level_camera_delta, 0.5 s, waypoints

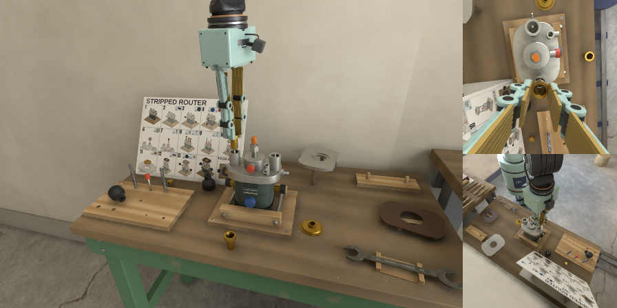R -10 255 657, 0 100 0, -53 0 -85, 29. Base. Camera 1276, -3 45 89, 100 6 0

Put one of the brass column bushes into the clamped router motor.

R498508502500500500490 B500500500
